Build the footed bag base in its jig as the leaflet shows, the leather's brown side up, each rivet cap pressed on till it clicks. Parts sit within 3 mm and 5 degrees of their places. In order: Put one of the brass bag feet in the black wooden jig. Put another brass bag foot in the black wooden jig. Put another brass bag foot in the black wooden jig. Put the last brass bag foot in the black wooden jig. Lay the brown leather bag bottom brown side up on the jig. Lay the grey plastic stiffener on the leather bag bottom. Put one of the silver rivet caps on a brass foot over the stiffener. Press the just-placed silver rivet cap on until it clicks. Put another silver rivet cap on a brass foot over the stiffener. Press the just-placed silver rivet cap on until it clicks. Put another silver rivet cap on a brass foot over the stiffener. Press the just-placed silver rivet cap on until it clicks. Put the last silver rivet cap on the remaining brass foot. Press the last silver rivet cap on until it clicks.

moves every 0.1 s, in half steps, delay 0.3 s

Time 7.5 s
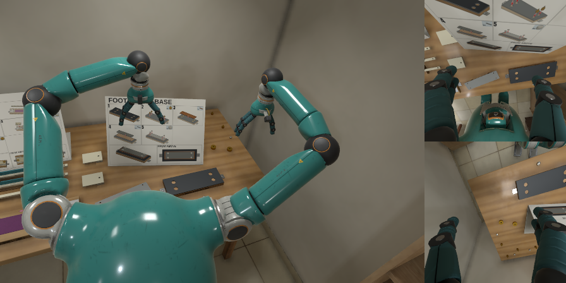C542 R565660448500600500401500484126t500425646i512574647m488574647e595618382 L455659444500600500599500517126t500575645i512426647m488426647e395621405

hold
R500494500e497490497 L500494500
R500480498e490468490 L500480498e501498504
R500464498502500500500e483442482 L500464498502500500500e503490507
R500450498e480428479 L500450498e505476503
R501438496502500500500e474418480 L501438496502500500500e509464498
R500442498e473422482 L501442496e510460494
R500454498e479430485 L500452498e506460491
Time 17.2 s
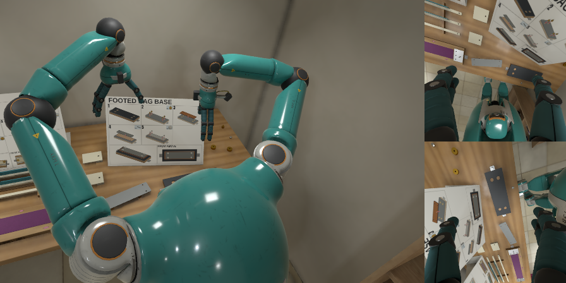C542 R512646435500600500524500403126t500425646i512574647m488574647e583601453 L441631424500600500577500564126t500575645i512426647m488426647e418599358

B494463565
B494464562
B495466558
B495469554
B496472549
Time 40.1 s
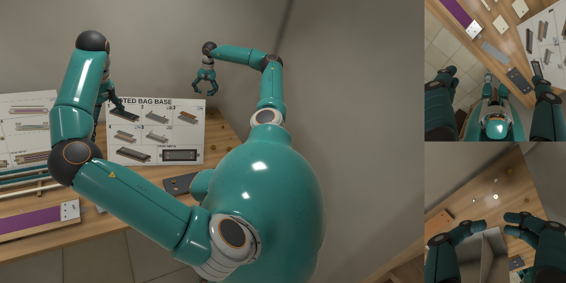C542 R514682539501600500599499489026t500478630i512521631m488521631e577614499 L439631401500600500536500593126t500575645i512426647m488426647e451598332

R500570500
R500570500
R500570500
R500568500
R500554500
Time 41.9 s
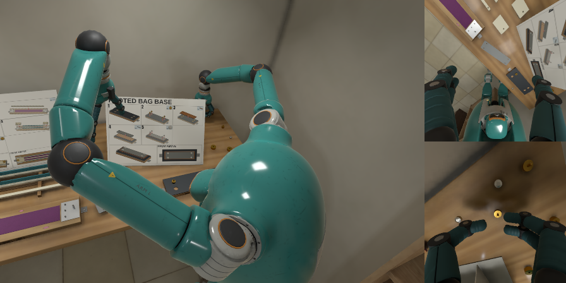C542 R514716540500600500599500489026t500478630i512521631m488521631e570627502 L439631401500600500536500593126t500575645i512426647m488426647e451598332

R500530500
R500526500
R500514500
R500504500
hold
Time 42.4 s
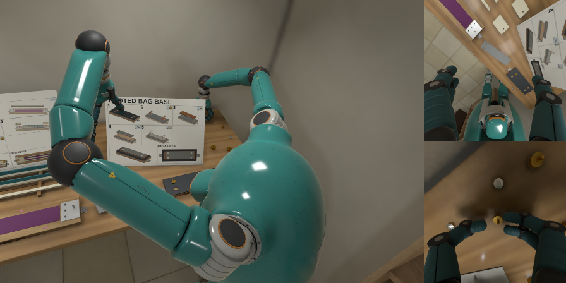C542 R514723540500600500599500489026t500478630i512521631m488521631e568630502 L439631401500600500536500593126t500575645i512426647m488426647e451598332

Rt500505500i500496500m500496500
Rt500506500i500495500m500495500
Ri500495500m500495500
Rt500503500i500495500m500495500
Rt500502500i500495500m500495500
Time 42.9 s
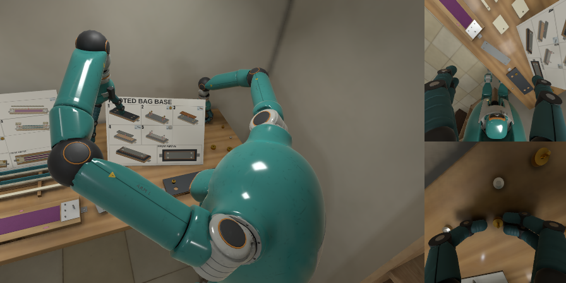C542 R514725540500600500599500489022t500480630i512519631m488519631e568631502 L439631401500600500536500593126t500575645i512426647m488426647e451598332

Rt500503500i500495500m500495500
Rt500503500i500495500m500495500
Rt500504500i500495500m500495500
Rt500500499i500499499m500499499
Rt500501498i500499498m500499498
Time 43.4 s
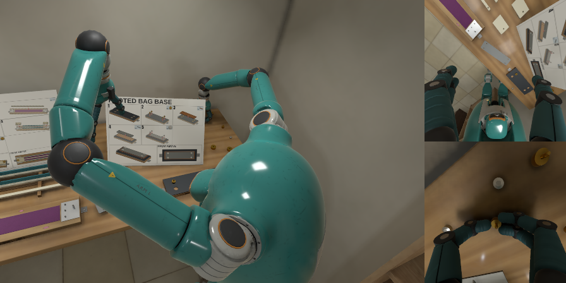C542 R514725540500600500599500489009t500485630i512512631m488512631e568631502 L439631401500600500536500593126t500575645i512426647m488426647e451598332

R500498500t500502498
R500484500t500503498i500498499m500497499
R500464500t500503499
R498434501
R500410500
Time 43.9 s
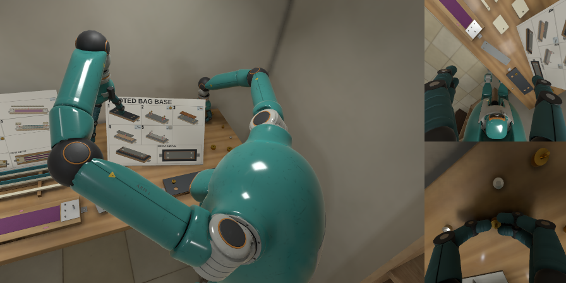C542 R514725540500600500599500489008t500486629i512511630m488511630e568631502 L439631401500600500536500593126t500575645i512426647m488426647e451598332

R499394498
R499392498
R497390499
R498394496
R500394485
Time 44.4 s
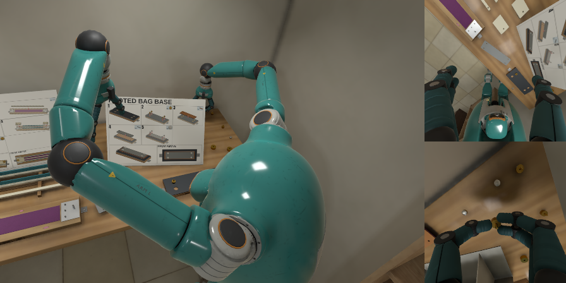C542 R514703540500600501599500489007t500487629i512510630m488510631e573622501 L439631401500600500536500593126t500575645i512426647m488426647e451598332

R500400468500496500500
R500410446500492500500
R499420429497490499500
R499426418497488499500
R498432415498488501500
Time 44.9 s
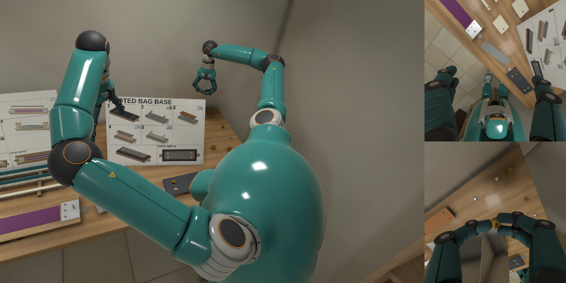C542 R514673533500600501600500492007t500487629i512510630m488510631e581612498 L439631401500600500536500593126t500575645i512426647m488426647e451598332

R495442409498488501500
R492452402497488499500
R488468397499488498500
R483484395497486499500
R480502394497486499500
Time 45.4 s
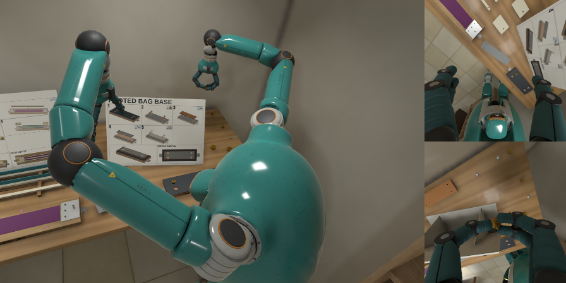C542 R514657512500600501600500502007t500487629i512510630m488510631e586607495 L439631401500600500536500593126t500575645i512426647m488426647e451598332

R478514392498488501500
R475526396498488501500e464502508
R474532398497488499500
R473532397497488499500
R475534398498488501500
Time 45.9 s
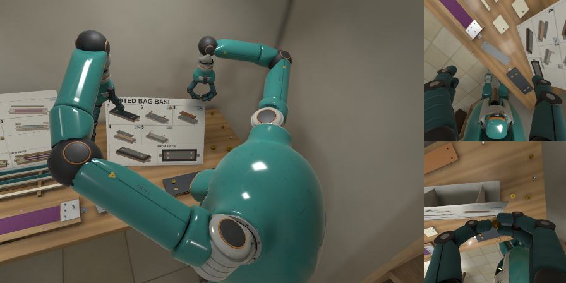C542 R509657481500600501599500515007t500487629i512510630m488510631e581607497 L439631401500600500536500593126t500575645i512426647m488426647e451598332

R475534398498488501500
R475534396498488501500e410512502
R475534398498488501500
R475534398498488501500
R476534400497490499500t500501500m500497498
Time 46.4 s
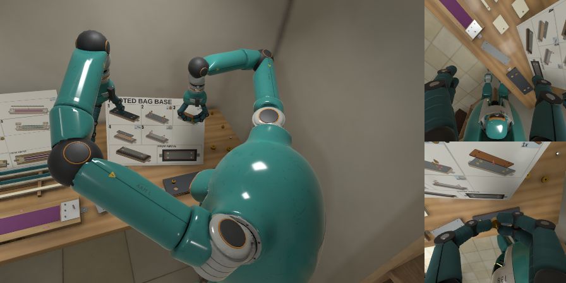C542 R502666454500600501597499526007t500487629i512510630m488510631e561610499 L439631401500600500536500593126t500575645i512426647m488426647e451598332

R475534398500488500500
R477538401500488500500e386520460
R478542410498490501500
R485552431498492501500
R492556458
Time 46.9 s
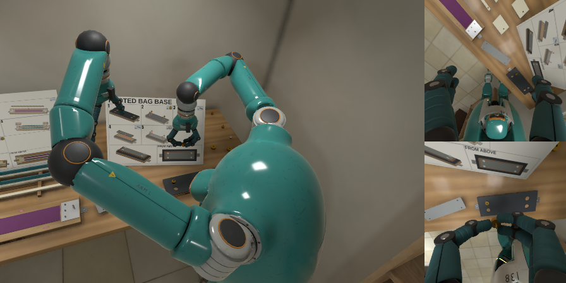C542 R496674429500600501593499535007t500486629i512510630m488510631e537615494 L439631401500600500536500593126t500575645i512426647m488426647e451598332

R496564480
R498562494
R500540500500498500500
hold
hold
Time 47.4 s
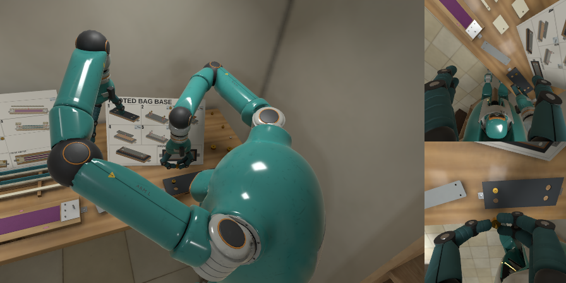C542 R493689416500600501592499539007t500486629i512510630m488510631e518624486 L439631401500600500536500593126t500575645i512426647m488426647e450599332

hold
R500528500
R500556500
R500568500
R500566500e499538498
R501568502e500536496
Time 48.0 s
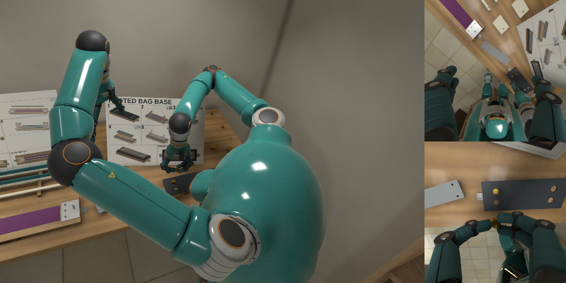C542 R493695416500600501591500540007t500486629i512510630m488510631e518629486 L439631401500600500536500593126t500575645i512426647m488426647e451599332

R503566501
R502552499
R500536500
R498520501
R500512500
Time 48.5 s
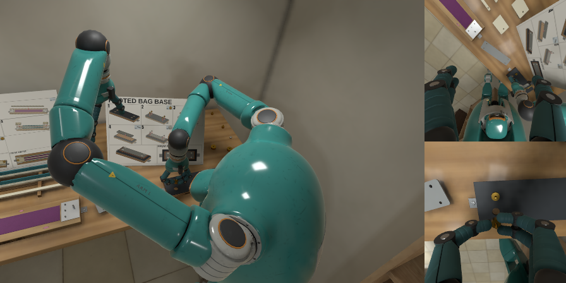C542 R493713416500600501592499540007t500486630i512510630m488510631e517640485 L439631401500600500536500593126t500575645i512426647m488426647e451598332

hold
hold
hold
hold
hold
